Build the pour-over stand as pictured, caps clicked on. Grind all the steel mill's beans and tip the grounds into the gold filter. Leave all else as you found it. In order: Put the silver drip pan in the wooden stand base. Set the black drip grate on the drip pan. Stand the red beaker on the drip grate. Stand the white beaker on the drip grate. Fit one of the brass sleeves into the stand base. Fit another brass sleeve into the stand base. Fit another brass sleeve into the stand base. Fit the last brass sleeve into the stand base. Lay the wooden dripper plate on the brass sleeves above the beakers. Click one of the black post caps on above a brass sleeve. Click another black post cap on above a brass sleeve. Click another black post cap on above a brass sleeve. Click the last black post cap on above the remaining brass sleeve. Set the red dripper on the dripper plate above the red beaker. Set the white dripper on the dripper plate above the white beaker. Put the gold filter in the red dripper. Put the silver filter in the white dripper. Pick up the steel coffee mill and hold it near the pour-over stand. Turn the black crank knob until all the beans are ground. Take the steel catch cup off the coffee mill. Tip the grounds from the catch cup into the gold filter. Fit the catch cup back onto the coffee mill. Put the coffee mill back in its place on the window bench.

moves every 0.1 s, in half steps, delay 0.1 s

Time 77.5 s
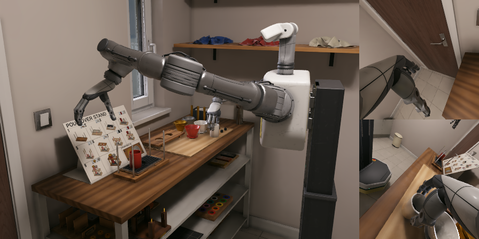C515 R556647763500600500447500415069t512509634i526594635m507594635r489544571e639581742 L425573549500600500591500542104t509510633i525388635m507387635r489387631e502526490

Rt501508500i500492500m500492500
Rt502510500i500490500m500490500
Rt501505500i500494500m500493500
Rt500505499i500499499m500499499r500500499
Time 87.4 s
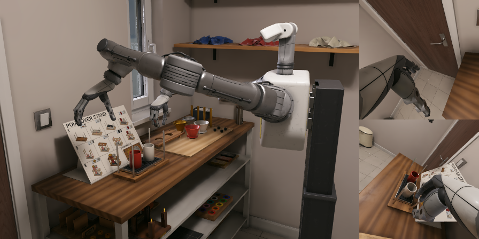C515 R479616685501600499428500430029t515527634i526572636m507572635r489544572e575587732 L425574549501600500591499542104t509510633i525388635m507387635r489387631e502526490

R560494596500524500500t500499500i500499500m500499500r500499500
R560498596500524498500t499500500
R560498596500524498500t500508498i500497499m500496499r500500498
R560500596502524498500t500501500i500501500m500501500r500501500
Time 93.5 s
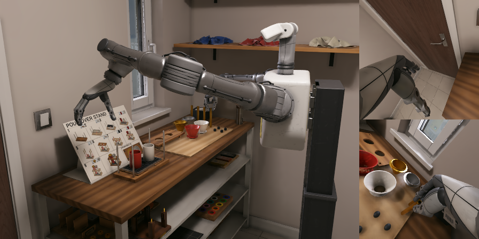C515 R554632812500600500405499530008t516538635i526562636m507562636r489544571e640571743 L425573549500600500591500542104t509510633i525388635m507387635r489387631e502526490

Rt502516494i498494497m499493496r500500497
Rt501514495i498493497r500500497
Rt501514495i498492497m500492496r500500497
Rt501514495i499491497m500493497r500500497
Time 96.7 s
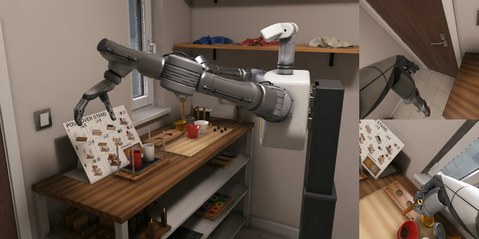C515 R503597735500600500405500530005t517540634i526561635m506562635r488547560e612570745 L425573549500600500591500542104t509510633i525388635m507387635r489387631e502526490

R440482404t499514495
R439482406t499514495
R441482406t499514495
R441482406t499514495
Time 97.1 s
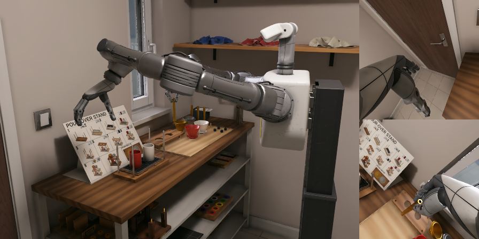C515 R491594718500600500404500530005t517540634i526561635m506562635r488547560e597574743 L425574549500600500591500542104t509510633i525388635m507387635r489387631e502526490

R439482406t499514495e401502464
R439484406t499514495
R439482406t499514495i498492497
R441484406t499514495
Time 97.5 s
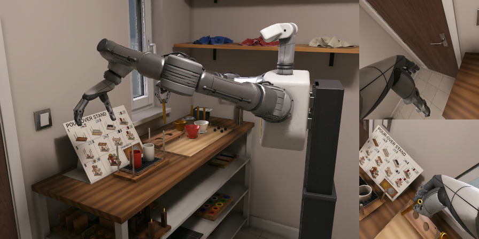C515 R477590696500600500404500529005t517540634i526561635m506562635r488547560e571574733 L425574549500600500591500542104t509510633i525388635m507387635r489387631e502526490

R441484408t499514495
R441484408t499514495
R441484408t499514495
R441484408t499514495
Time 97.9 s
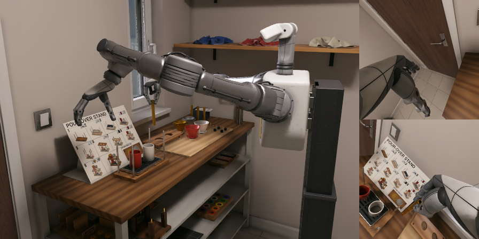C515 R465587679500600500404500529005t517540634i526561635m506561635r488547560e557573723 L424574549500600500591500542104t509510633i525388635m507387635r489387631e502526490

R441484406t499514495
R441484408t499514495e432478423
R441486408t499514495e437474420
R441486408t499514495
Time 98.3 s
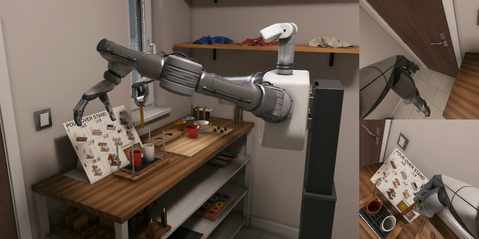C515 R450584656501600500404501529005t517540634i526561635m506561635r488547560e538568703 L424574549500600500591500542104t509510633i525388635m507387635r489387631e502526490

R443488411t499514495
R442488413t498514495
R444490415t498514495
R451496422t498514495
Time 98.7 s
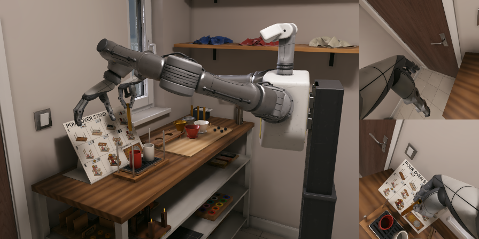C515 R437582637501600500404501529005t517540634i526561635m506561635r488547560e527563683 L424574549500600500591500542104t509510633i525388635m507387635r489387631e502526490

R459502434t498514495
R466506449t498514495
R476510465t498514495
R485512479t498514495
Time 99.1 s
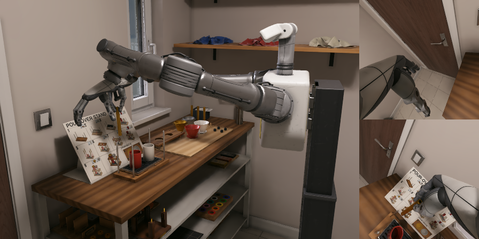C515 R430584626501600501404501529005t517540634i526561635m506561635r488547560e523560671 L424574549500600500591500542104t509510633i525388635m507387635r489387631e502526490

R494514491t498514495
R499512496t497509497i499494498m500496498e498502489
R502510500t497509497e497502493
R504506503t497510497e499502496
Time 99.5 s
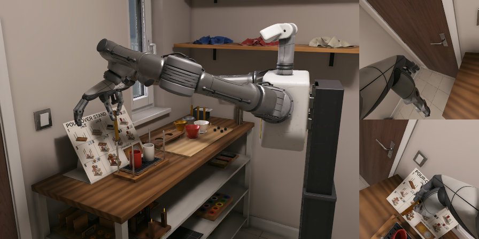C515 R428587623500600500404500529006t517539634i526561635m506562635r488547560e523561667 L424574549500600500591500542104t509510633i525388635m507387635r489387631e502526490

R506504503t497510497
R506502503t497510497m500496499
Rt497510497
R504500501t497510497
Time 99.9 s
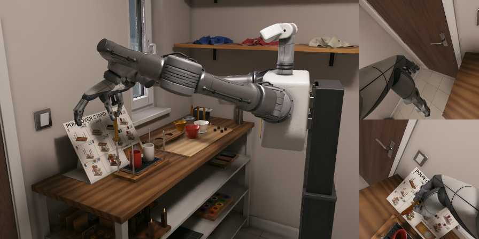C515 R428588623500600500404500529006t517539634i526561635m507562635r488547560e523562668 L424574549500600500591499542104t509510633i525388635m507387635r489387631e502526490

Rt497510497m500495498
Rt497510497
Rt497510497
Rt497511497
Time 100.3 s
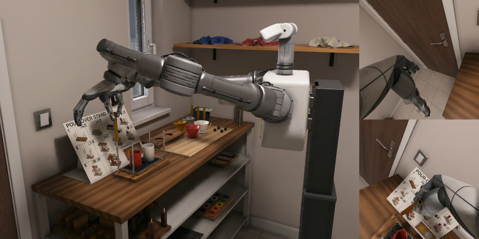C515 R428588623500600500404500529006t517539634i526561635m507561635r488547560e523562668 L424574549501600500591499542104t509510633i525388635m507387635r489387631e502526490

Rt497511497
Rt497511497
Rt497511496
R504498503t497510496
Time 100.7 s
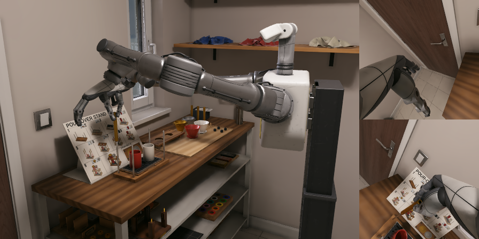C515 R428588623500600500404500529006t517539635i526561635m507561635r488547560e523562668 L424574549500600500591499542104t509510633i525388635m507387635r489387631e502526490

R505498505t497510496
R507498505t497510497
Rt497510497
R506498503t497510497
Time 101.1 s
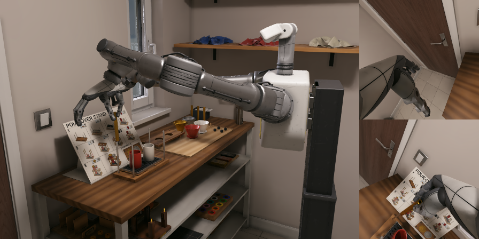C515 R428588624500600500404500529006t517539634i526561635m507561635r488547560e523562668 L424574549500600500591499542104t509510633i525388635m507387635r489387631e502526490

Rt497511497
Rt497511497
R502498500t497511497
R500498500t497510497
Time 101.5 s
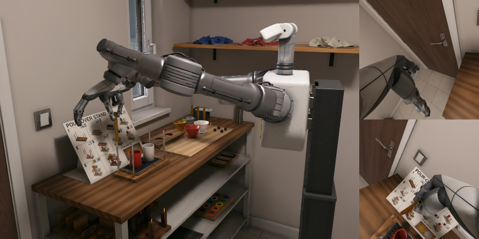C515 R428589624500600500404500529006t517539634i526561635m507561635r488547560e523562668 L424574549500600500591499542104t509510633i525388635m507387635r489387631e502526490

R500500502t497510497
Rt497511497
R502502502t497511497
R504504503t497511496
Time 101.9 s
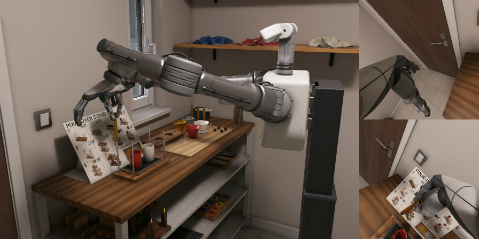C515 R427589624500600500404500529006t517539635i526561635m507561635r488547560e523562668 L424574549500600500591499542104t509510633i525388635m507387635r489387631e502526490

R504506503t497511496
R504506503t497510496
R504504501t497510497
Rt497510497
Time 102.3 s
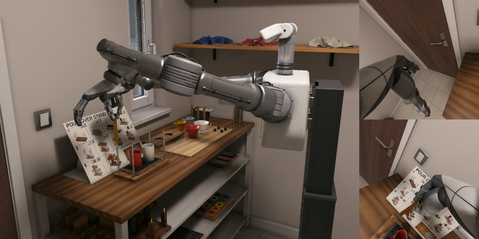C515 R427591624500600500404500529006t517539634i526561635m507561635r488547560e523563668 L424574549500600500591499542104t509510633i525388635m507387635r489387631e502526490

Rt497510497
Rt497511497
Rt497511497
R504504501t497511497
R506518501t497510497
R508536499t497510496
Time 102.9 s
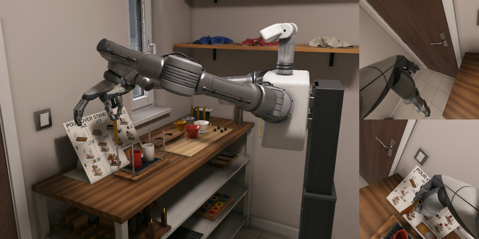C515 R428593624500600500404500529006t517539635i526561635m507561635r488547560e523565668 L424574549500600500591499542104t509510633i525388635m507387635r489387631e502526490

R510550500t497511496
R511566498t497511497
R508578499t497510497
R504584501t497511497e507546495
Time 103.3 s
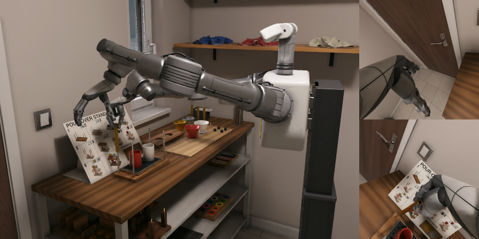C515 R429604623500600500404500529006t517539635i526561635m507561635r488547560e524571669 L424574549500600500591499542104t509510633i525388635m507387635r489387631e502526490

R504586501t497511496e505542493
R504580501t497511496
R506570501t497512496i498494498m500494497
R506550501t497513496i498493498
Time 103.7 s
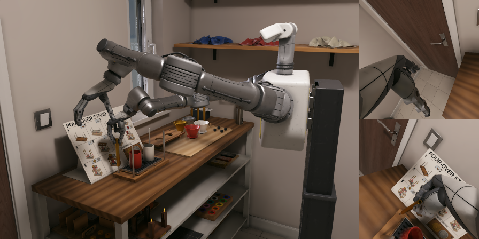C515 R429622623500600500404500529006t517539634i526561635m507561635r488547560e526580669 L424574549501600500591499542104t509510633i525388635m507387635r489387631e502526490

R506534501t497513496
R504518501t497514495i498492497m500493497
R504508501t497514496
Rt497514496
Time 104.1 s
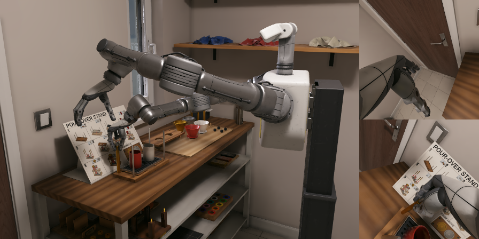C515 R429629623500600500404500529006t517539634i526561636m507562635r488547560e527585668 L424574549500600500591499542104t509510633i525388635m507387635r489387631e502526490

Rt497514495
Rt497514495
Rt497514495
Rt497513495
Rt499506498i499496499m500497499
Rt500500501i500501500m500500501
Rt500499500m500501500
Ri500501500
Rt500499499m500501499
R504498503t500498500i500501500m500502500
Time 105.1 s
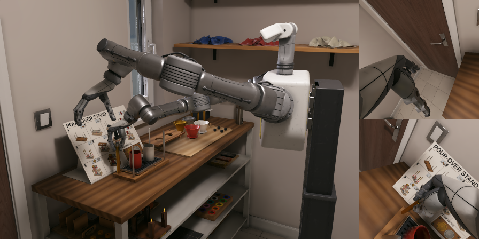C515 R429629623500600500404500529009t516538635i526563636m507563636r488547560e527585668 L425574549500600500591500542104t509510633i525388635m507387635r489387631e502526490

Rt499495500i499506500m500505500r500499501
Rt499494500i499508499m500508499r500498505
Ri499506500m500505500r501497507
Ri500502500m499501500r501498507
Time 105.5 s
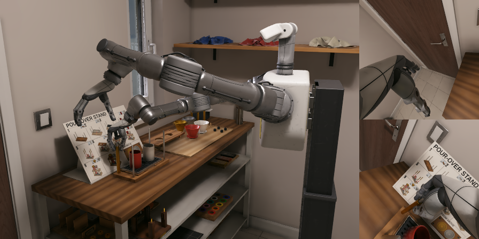C515 R429629623500600500404500529019t516533634i526568636m507569635r488546562e527585669 L424574549501600500591499542104t509510633i525388635m507387635r489387631e502526490

Rr500499506
Ri500499500r500500504
R504484501r500500502
R504464501
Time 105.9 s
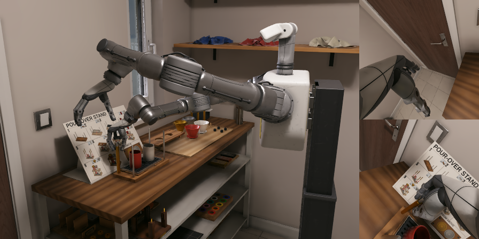C515 R429629623500600500404500529023t515531634i525570636m506570635r489544570e527585669 L424574549500600500591499542104t509510633i525388635m507387635r489387631e502526490

R504444503t500498500i500502500m500502500
R506434503
R511436516t500499500e495464515
R524448537500502500500
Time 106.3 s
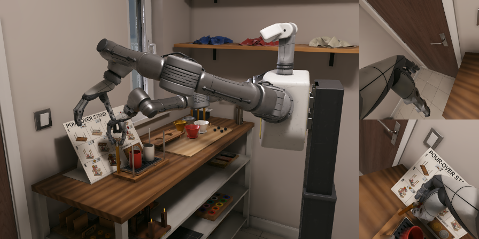C515 R429617624500600500404500529026t515530634i525572636m506571635r489544571e526579671 L424574549501600500591499542104t509510633i525388635m507387635r489387631e502526490

R538464560
R551474580500502500500
R558484596500504498500
R561490600e545510591
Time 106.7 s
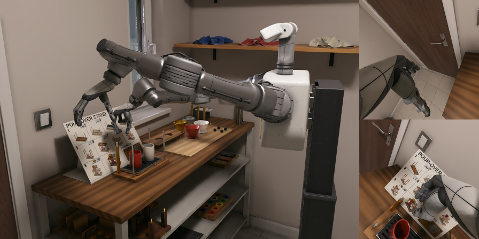C515 R437610637499600500405499531026t515530634i525572636m506572635r489544571e531580688 L424574549501600500591499542104t509510633i525388635m507387635r489387631e502526490

R562496598500502498500e547508588
R562500598500504498500e554510585
R560500596e555510577
R560500598500504498500e564510576
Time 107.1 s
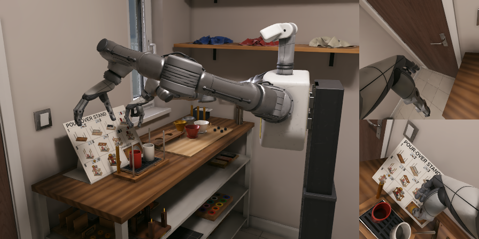C515 R449609657499600500406499533026t515530634i525572636m506572635r489544571e543582706 L425574549501600500591499542104t509510633i525388635m507387635r489387631e502526490

R561504600500504498500e566508573
R561506600498504498500e569506569
R562506598498504498500
R560504598500504500500
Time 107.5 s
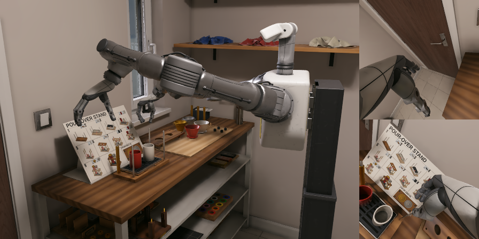C515 R460610675499600500406499535026t515530634i525572636m506572635r489544571e554583718 L424574549501600500591499542104t509510633i525388635m507387635r489387631e502526490

R560504596500504500500
R562504598500504498500
R560504596500504498500e581488549
R560506598500506498500
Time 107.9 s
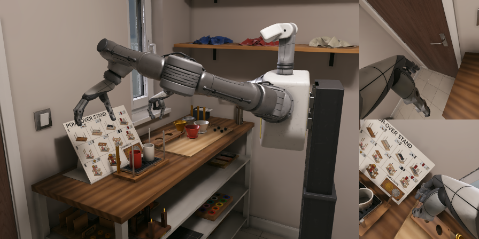C515 R473612698500600500408500538026t515530634i525572636m506572635r489544571e576583733 L425574549501600500591499542104t509510633i525388635m507387635r489387631e502526490

R558506596500506500500
R560506596500504500500
R560506596500504500500
R560506596500504500500
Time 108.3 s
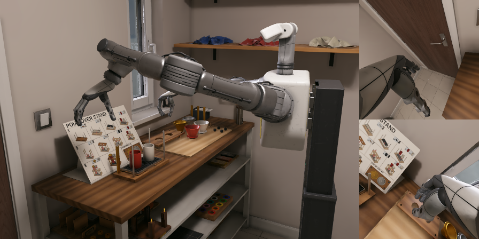C515 R485613719500600500409500541026t515530634i525572636m506572635r489544571e594580741 L425574549501600500591499542104t509510633i525388635m507387635r489387631e502526490

R559506594500504500500
R560506596500506500500e572470517
R560506596
R561506594500504500500
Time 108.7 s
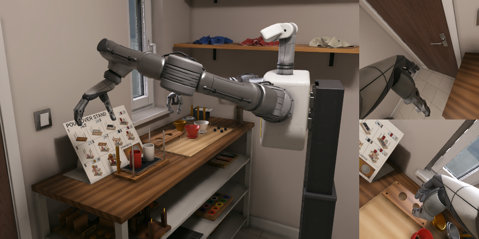C515 R496615737500600500410500544026t515530634i525572636m506572635r489544571e607575744 L425573549500600500591500542104t509510633i525388635m507387635r489387631e502526490

R559506594502506500500
R559506594
R558506596500504498500
R559508594500504500500
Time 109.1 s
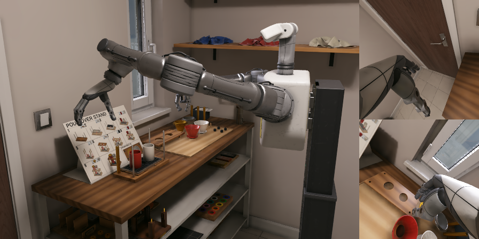C515 R510617759500600500412500547026t515530634i525572636m506572635r489544571e623567746 L425573549500600500591500542104t509510633i525388635m507387635r489387631e502526490

R559508594500504500500
R561508594500504500500
R561504594502504500500
R559506594502504500500
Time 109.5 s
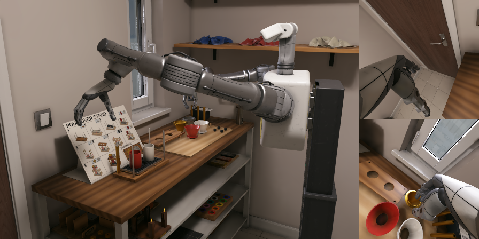C515 R520619777500600499413500549026t515530634i525572636m506572635r489544571e630563745 L425573549500600500591500542104t509510633i525388635m507387635r489387631e502526490

R559508594500504500500e509490497
R559506594500504500500e504492499
R559506592502504498500
R557506589502504498500
